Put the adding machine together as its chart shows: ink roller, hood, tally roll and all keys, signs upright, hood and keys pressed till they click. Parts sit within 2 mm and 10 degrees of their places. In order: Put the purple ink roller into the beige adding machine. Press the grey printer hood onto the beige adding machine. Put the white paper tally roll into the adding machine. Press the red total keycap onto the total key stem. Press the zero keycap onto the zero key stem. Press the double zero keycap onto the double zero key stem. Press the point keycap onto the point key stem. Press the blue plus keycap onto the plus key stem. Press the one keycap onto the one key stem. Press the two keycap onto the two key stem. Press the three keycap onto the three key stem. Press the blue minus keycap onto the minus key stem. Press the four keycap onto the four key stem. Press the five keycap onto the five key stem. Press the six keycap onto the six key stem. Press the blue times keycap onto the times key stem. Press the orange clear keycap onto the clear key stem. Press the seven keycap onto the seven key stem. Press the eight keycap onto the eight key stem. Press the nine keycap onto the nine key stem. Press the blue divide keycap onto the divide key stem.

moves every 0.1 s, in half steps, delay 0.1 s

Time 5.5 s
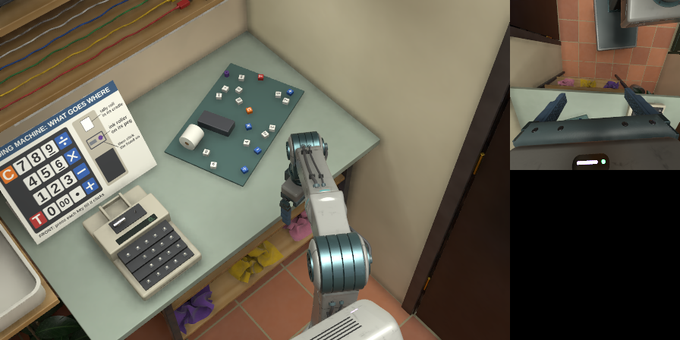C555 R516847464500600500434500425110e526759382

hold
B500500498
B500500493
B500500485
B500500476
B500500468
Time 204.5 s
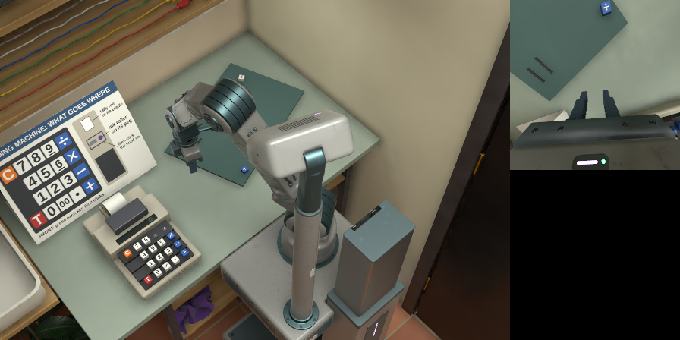C555 R441898536500600499534500406028e474775486

R544512620502528500500
R544512622500528500500
R542512622500528500500
R541512622500528500500e485546570
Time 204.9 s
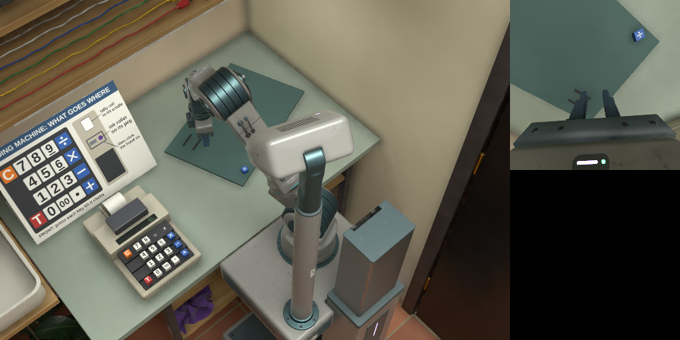C555 R451901562500600499514499401028e471782502

R542510620502528500500
R542510620502526500500
R544508622500524500500
R542508622500522500500
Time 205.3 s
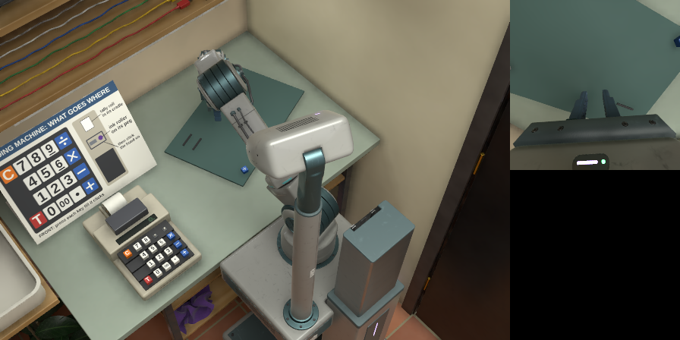C555 R459903588500600499495499400028e470793518

R542506620502520500500
R542504620502518502500e519570576
R542506618502514502500
R541510614500508500500
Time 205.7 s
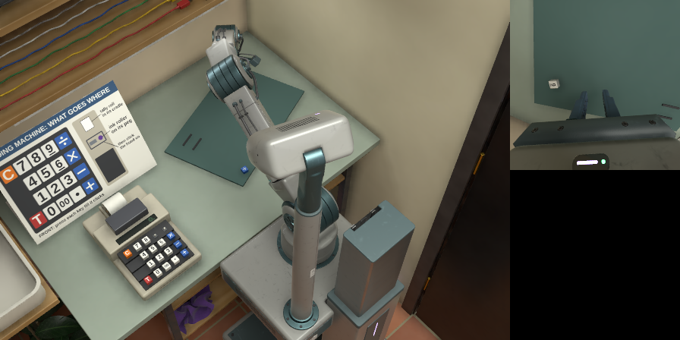C555 R468904614500600500482500402028e475809535

R535514595500504500500
R525518566
R511516537
R503508514
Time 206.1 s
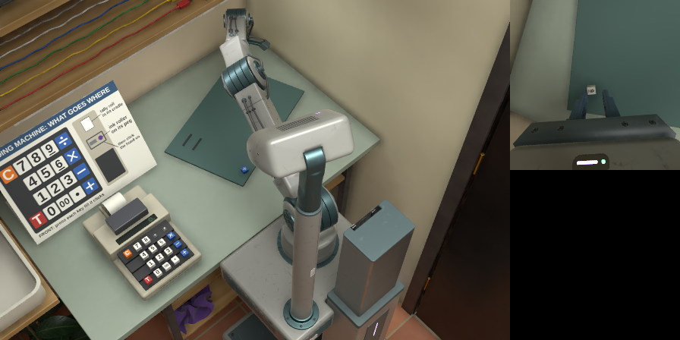C555 R474908630500600499480499402028e482823546

hold
hold
hold
hold
R500512500
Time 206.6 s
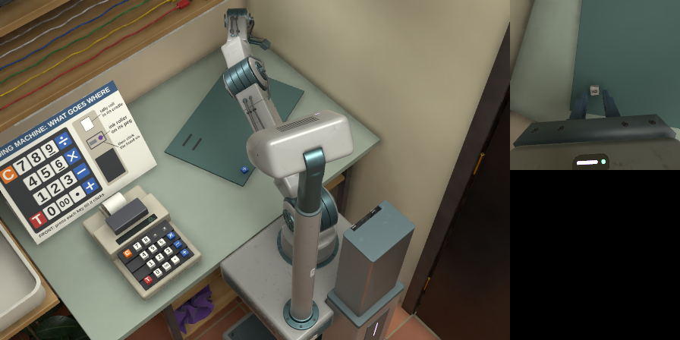C555 R474908630500600499480499402028e482823547

R500522500
R500526500
R498520500
R500512500
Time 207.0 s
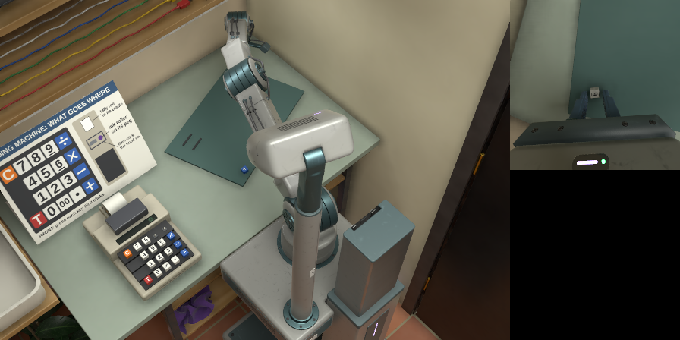C555 R474912630500600499480499402028e482825547

hold
hold
R500500500500500500481
hold
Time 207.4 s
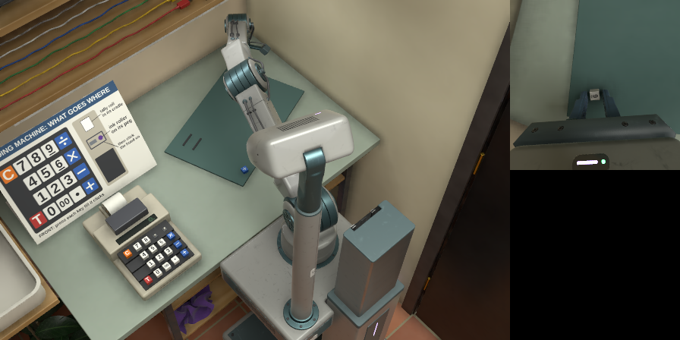C555 R474913630500600500480500402028e482826547

hold
hold
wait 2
R496474489500502500500
R488450472500506500500
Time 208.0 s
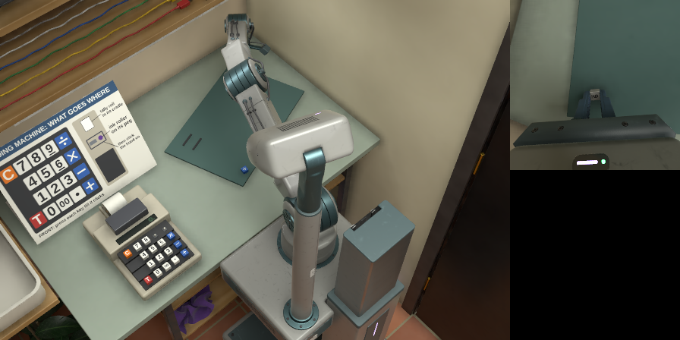C555 R474913630500600499480499402017e482824547

R475444434502518500500
R464458399500528500500e447408419
R454470381500538500500e441414408
R453482375498544498500e448426404
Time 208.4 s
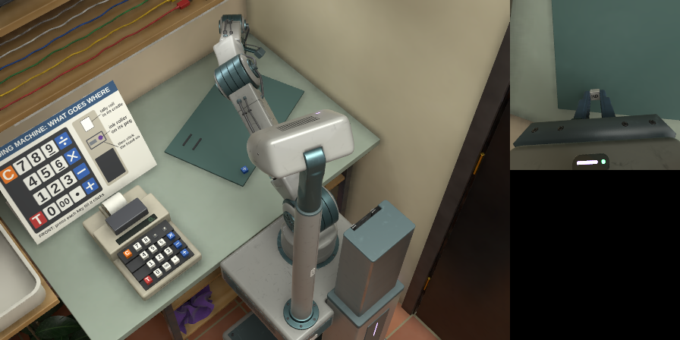C555 R468903614499600501465500406017e472806531

R454488372498550498500e454436403
R454488372498554500500e460444402
R452486373498558500500e464450399
R452488373498560500500e468458398
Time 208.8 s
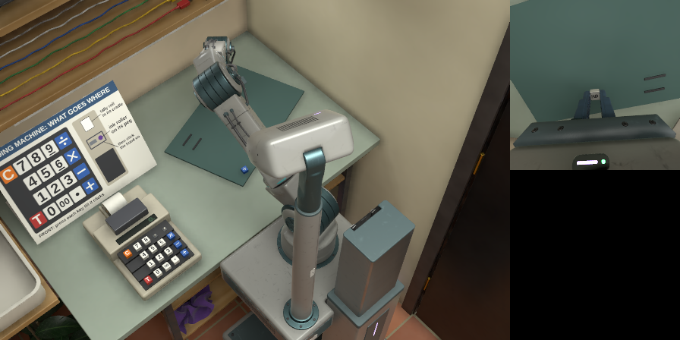C555 R459900590500600501437500422017e466795515

R452488373498562498500
R453488375498564498500
R453488375500566500500
R453488375500566500500e488478388
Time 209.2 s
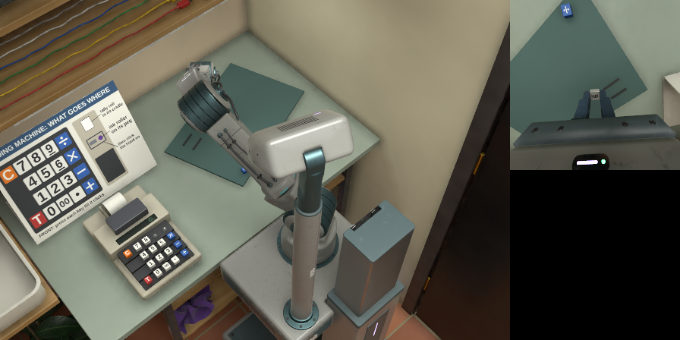C555 R448897560500600500407500464017e460785487

R452488373498566500500e492484387
R452488373498564500500e498488388
R453488375498562500500
R453488375498562500500
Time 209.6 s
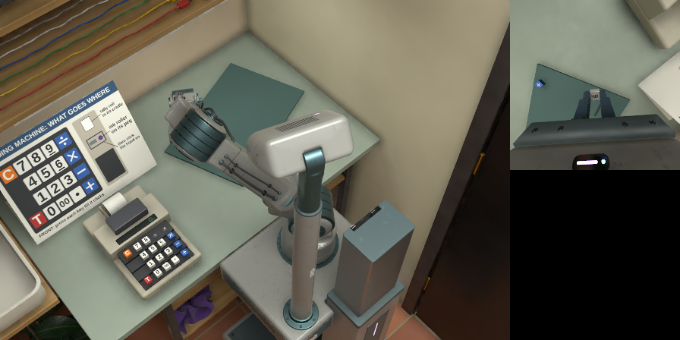C555 R438894532500600500401500512017e459782463

R453488375498560500500
R453488375500556498500e517510389
R453488375500552498500e521516390
R452490373500548500500e527518397
